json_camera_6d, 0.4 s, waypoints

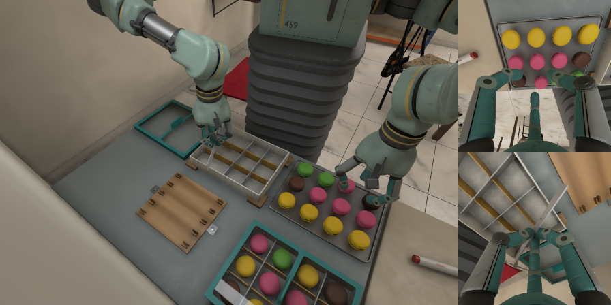R -41 -31 640, 2 66 75, -97 -16 16, 0, tips 0 -10 146, 6 3 145, -5 4 146. L 288 73 504, 2 66 75, -99 -10 11, 47, tips 0 32 147, 27 -16 147, -28 -16 147. Base. Camera 553, -2 -66 -75
{"right": {"position": [-0.041, -0.031, 0.640], "rotation": [-0.225, 0.735, -0.640, -0.974, -0.157, 0.162], "gripper": 0.000, "thumb": [0.000, -0.010, 0.146], "index": [0.006, 0.003, 0.145], "middle": [-0.005, 0.004, 0.146]}, "left": {"position": [0.288, 0.073, 0.504], "rotation": [-0.151, 0.746, -0.649, -0.988, -0.102, 0.113], "gripper": 0.047, "thumb": [0.000, 0.032, 0.147], "index": [0.027, -0.016, 0.147], "middle": [-0.028, -0.016, 0.147]}, "base": [0.000, 0.000, 0.000]}

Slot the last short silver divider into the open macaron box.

{"right": {"position": [-0.023, -0.048, 0.668], "rotation": [-0.415, 0.690, -0.594, -0.910, -0.301, 0.286], "gripper": 0.001, "thumb": [0.000, 0.002, 0.139], "index": [-0.008, -0.005, 0.136], "middle": [0.008, -0.006, 0.136]}, "left": {"position": [0.288, 0.073, 0.505], "rotation": [-0.149, 0.746, -0.649, -0.989, -0.101, 0.111], "gripper": 0.047, "thumb": [0.000, 0.032, 0.147], "index": [0.028, -0.016, 0.147], "middle": [-0.028, -0.016, 0.147]}, "base": [0.000, 0.000, 0.000]}
